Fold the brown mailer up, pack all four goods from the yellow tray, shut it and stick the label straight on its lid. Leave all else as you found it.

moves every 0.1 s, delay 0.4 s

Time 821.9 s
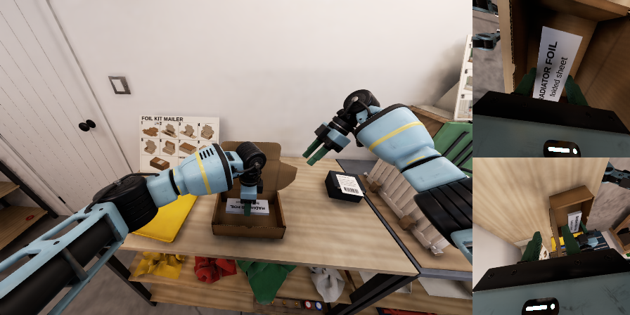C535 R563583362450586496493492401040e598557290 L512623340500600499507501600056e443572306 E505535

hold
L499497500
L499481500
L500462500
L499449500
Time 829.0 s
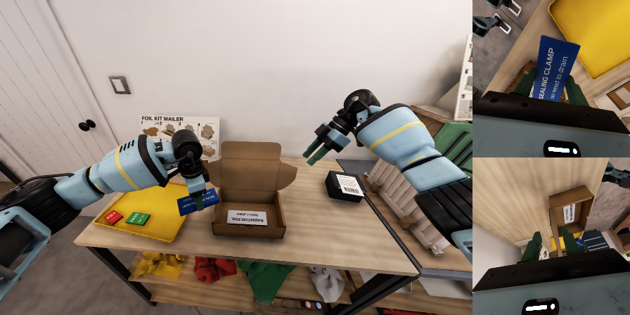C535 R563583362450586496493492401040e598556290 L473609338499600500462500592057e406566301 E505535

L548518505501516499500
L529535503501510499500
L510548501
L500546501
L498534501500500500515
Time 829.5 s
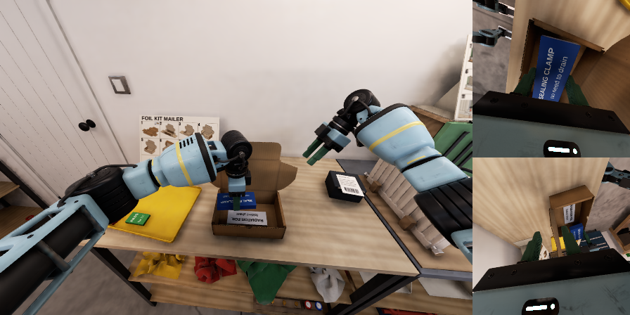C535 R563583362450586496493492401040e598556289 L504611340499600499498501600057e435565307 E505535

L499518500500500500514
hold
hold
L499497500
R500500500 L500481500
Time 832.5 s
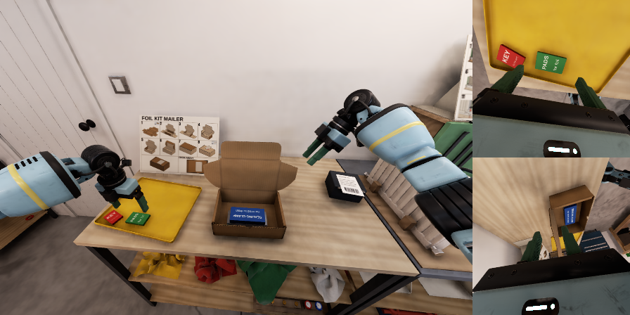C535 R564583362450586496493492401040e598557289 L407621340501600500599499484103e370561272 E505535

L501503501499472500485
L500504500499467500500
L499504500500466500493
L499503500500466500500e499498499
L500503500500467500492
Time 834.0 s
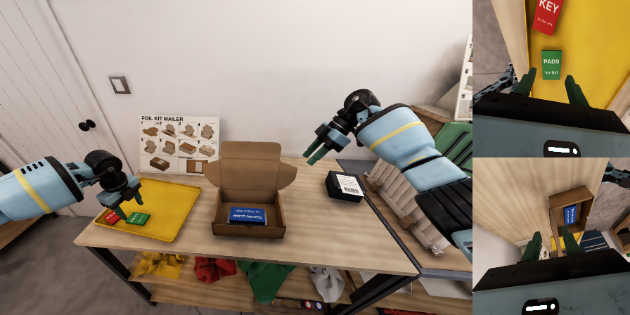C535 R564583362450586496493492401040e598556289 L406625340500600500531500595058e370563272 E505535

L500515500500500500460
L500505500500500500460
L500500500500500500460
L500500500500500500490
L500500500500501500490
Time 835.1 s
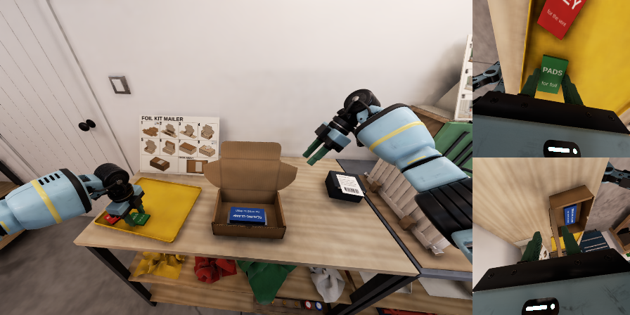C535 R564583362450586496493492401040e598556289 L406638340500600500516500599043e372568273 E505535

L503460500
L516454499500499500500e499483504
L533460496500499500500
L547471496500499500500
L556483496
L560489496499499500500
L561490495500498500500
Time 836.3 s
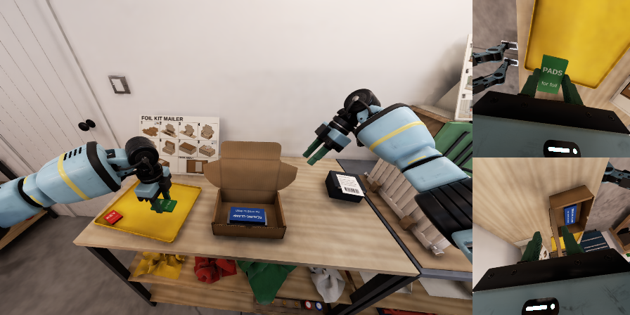C535 R564582361450586496493492401040e598556289 L442613337500600500513500599043e382563286 E505535

L561498502
L561502505500499500500
L561502508500498500500
L560504508
L557509507501499499500
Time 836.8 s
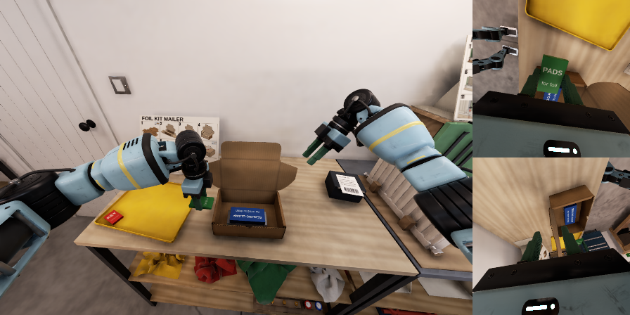C535 R564583362450586496493492401040e598556290 L476609337500600500510500599043e405563301 E505535

L542525505501499499500
L524542503
L509545502
L502535502501500500516
L499519501
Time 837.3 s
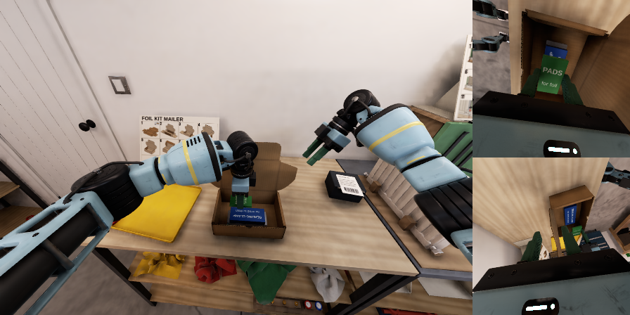C535 R563583362450586496493492401040e598557290 L508612340500600500508500600043e436563308 E505535

hold
L499501500
L499498500
L499482500
L498464500500499500500
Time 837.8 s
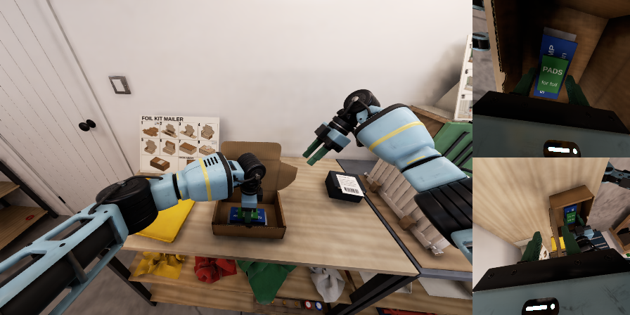C535 R564583362450586496493492401040e598557290 L512629341500600500507500600059e443571306 E505535

L487457498500497500500
L474461496500494500507
L458477495499489500500
L446493494499486500505
L441500493499485500500
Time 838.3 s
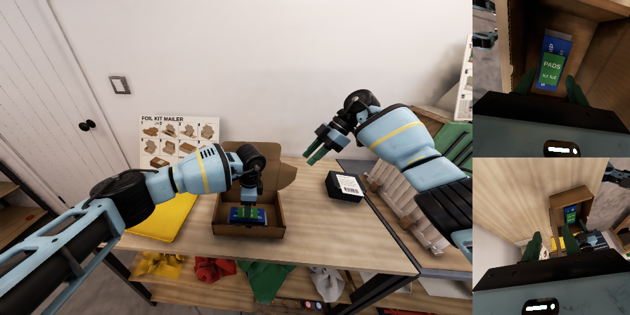C535 R564583362450586496493492401040e598557290 L511619341500600501506499600059e442567307 E505535

L442501493500485500504
L442501494500485500500
L442502496499485500500
L442504499499485500500
L443506503499486500500
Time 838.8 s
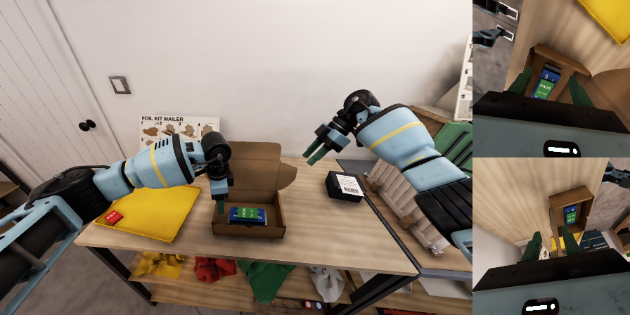C535 R564583362450586496493492401040e598557289 L485610337500600501483499599074e419564305 E505535

L443507505500486500500
L443507505500485501500
L443507505500485501500
L442507505500485500500
L442507505500485500500
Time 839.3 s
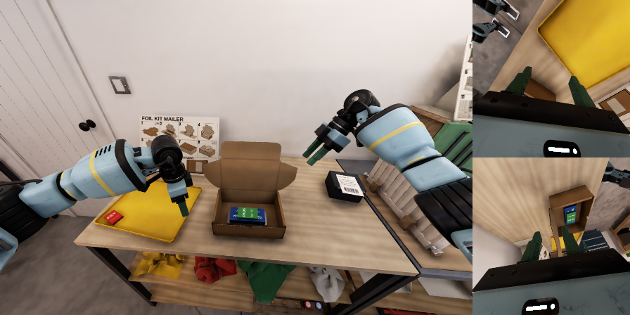C535 R564583362450586496493492401040e598557290 L453612337501600500456500590074e393565294 E505535

L443507505500486500500
L443507505500486500500
L443507505500485500500
L443507505500485500500
L445507505500486500500
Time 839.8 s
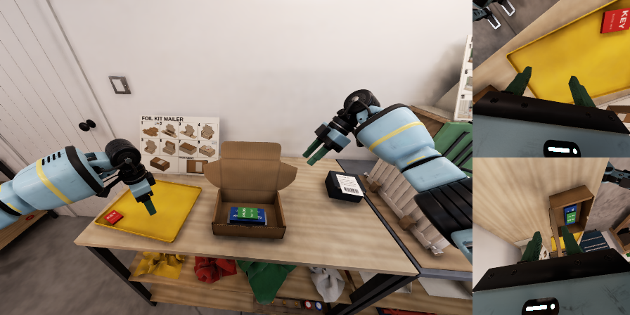C535 R564583362450586496493492401040e598557290 L421616340500600500433500574074e376564279 E505535

L453506504500488500500
L464504504500491501500
L480502502500495501500
hold
hold
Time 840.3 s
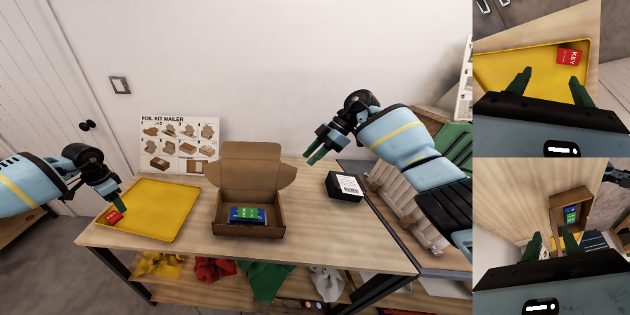C535 R564583362450586496493492401040e598557290 L391620342501600500415501553074e368563269 E505535

hold
L500501500
hold
hold
hold
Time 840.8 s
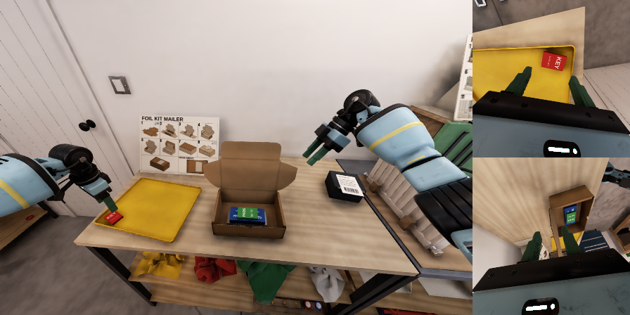C535 R564583362450586496493492401040e598557290 L383621343500600500412500547074e367562268 E505535

L500519500
L499537500
L499540501e503508502
L499531501e503506503
L500517500
L500505500
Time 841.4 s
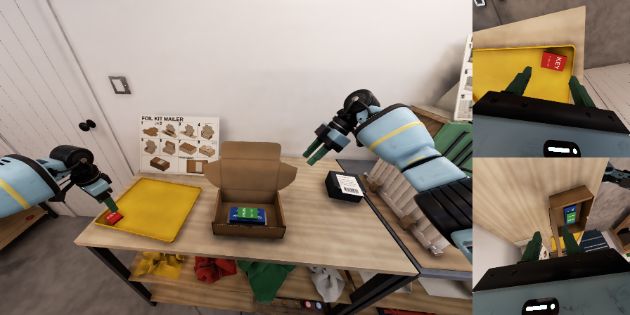C535 R563583362450586496493492401040e598557290 L383624343500600500412500547074e367563268 E505535

hold
hold
L500500500500500500460
L500500500500500500460
L500500500500500500460
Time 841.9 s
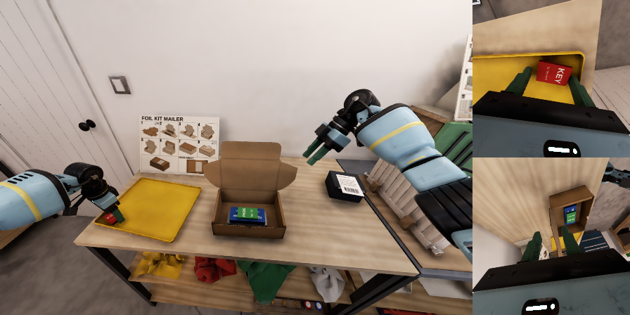C535 R564583362450586496493492401040e598556290 L383638343500600500412500548074e369567269 E505535

L500500500500500500460
L500500500500500500490
L500500500500500500490
L500500500500500500490
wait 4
L500481500
L503461499
L515455498500503500500
L531461496500508500500
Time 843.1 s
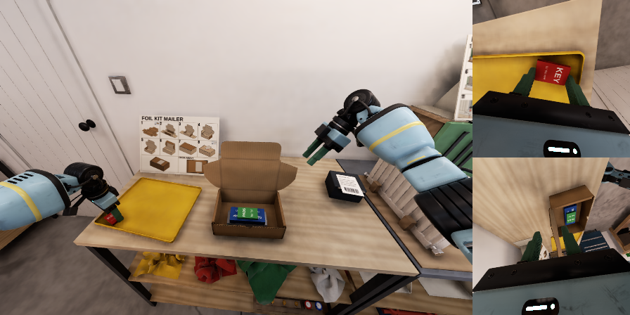C535 R564583362450586496493492401040e598557289 L383638343500600500412500548059e369567269 E505535

L545473496500512500500
L555486496499514500500
L559492496499515500500
L559492495500514500500
L559492494500514500500
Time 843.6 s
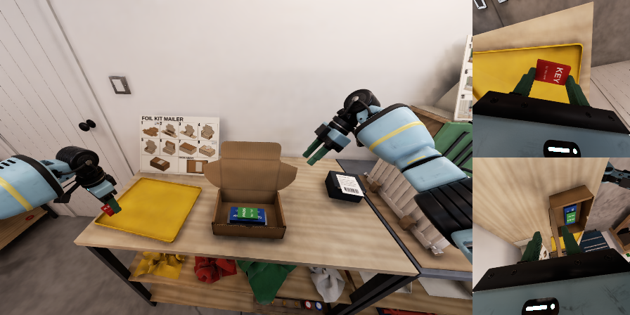C535 R564583362450586496493492401040e598557290 L390621342500600501415499552059e367562268 E505535

L559492495500515500500e521501524
L558492495500515500500
L558492495500515499500
L559493495499515499500
L559492496499515500500
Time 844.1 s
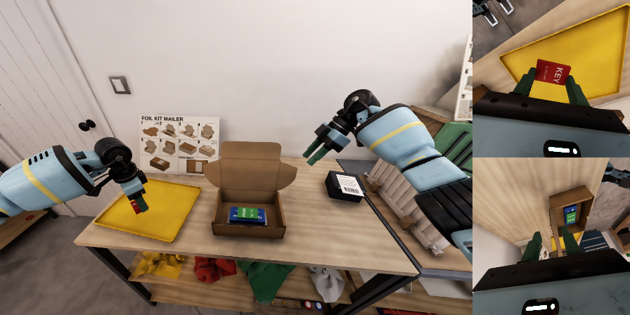C535 R564583362450586496493492401040e598557290 L421614340499600500432499573059e375564278 E505535

L559493496500515500500
L559495497501515500500
L559497500500515500500
L559500503500515500500
L559502505500515499500
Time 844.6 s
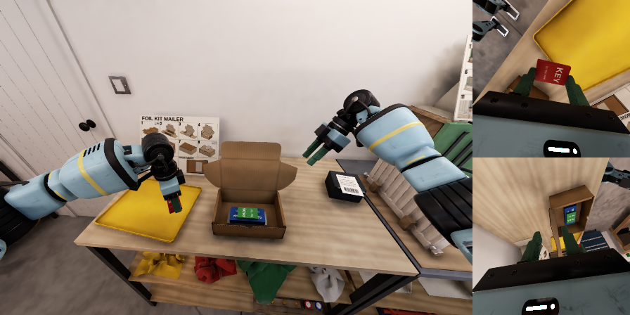C535 R564583362450586496493492401040e598557290 L454610337500600500456500590059e391565293 E505535

L559503506500515499500
L559503507501514500500
L557506507501514500500
L545520506501511499500
L529536504500507499500
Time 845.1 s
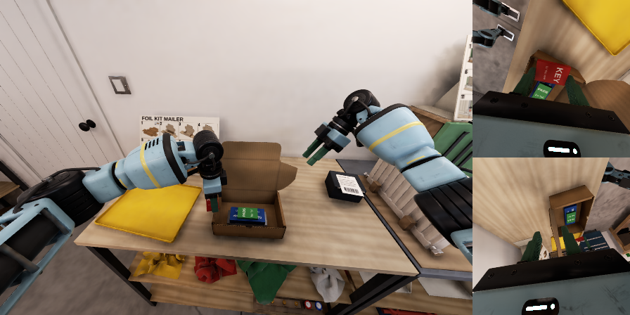C535 R564583362450586496493492401040e598557290 L486609338500600500483500599059e417565305 E505535

L513539502500504499500
L504532501501501500514
L500518501501500500500
hold
hold
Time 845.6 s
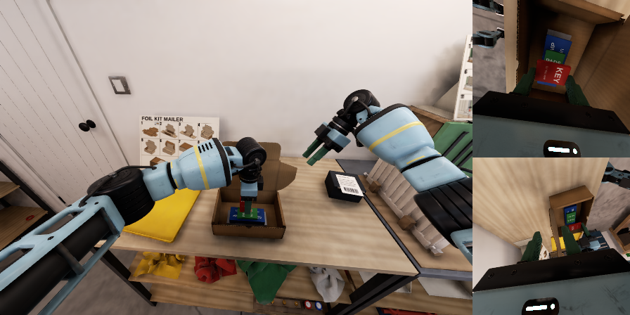C535 R563583362450586496493492401040e597557290 L512618340500600500506500600059e443567307 E505535

L499497500
L499483500
L499465500
L498452499501500500500
L496446499502500500492
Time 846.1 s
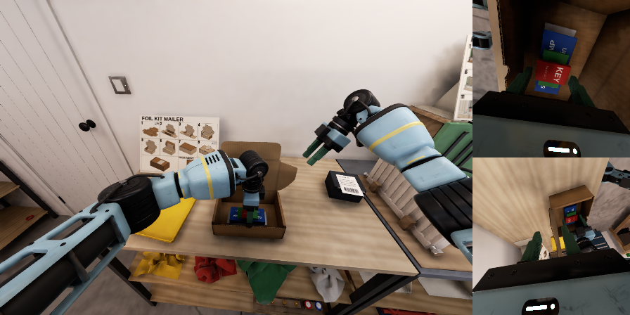C535 R564583362450586496493492401040e598557290 L514627341500600500507500600073e445570306 E505535

L494445498503500500500
L492445498504500500491
L491445498505500500500e489461502
L491445498505500500495e488454500
L491445502505500500500e491453497
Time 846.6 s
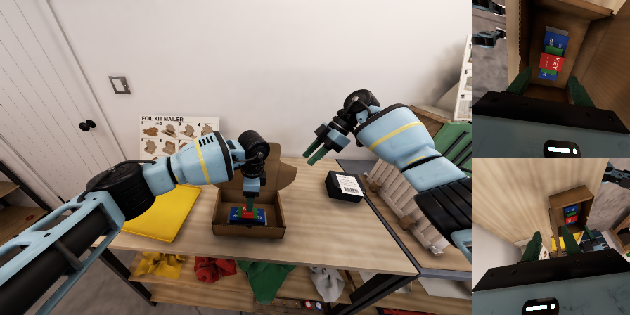C535 R564583362450586496493492401040e598557290 L513607341500600502507498600069e443561308 E505535

L490448509505500500500e493458494
L490457526507500499500e497469494
L490470540509500499500
L492481541508500500500
L495486533506500500500
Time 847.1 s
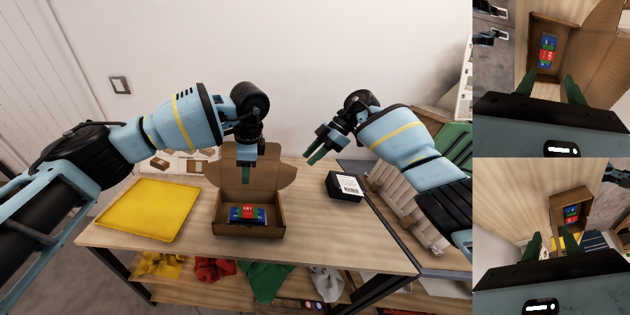C535 R564583362450586496493491401040e598557290 L508577340501599512507488599055e437539308 E505535

L497493518504500500500
hold
hold
hold
hold
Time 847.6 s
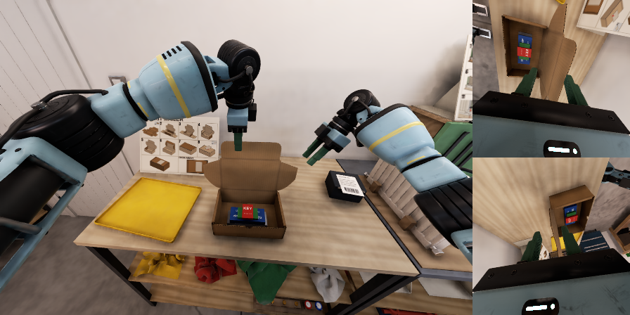C535 R564583362450586496493492401040e598557289 L503561357502597524507476597055e439529306 E505535

hold
R492512499 L501513504
R485524498 L501525508
R482531497 L501532510
R483528498 L501530511
R483527497 L501529509
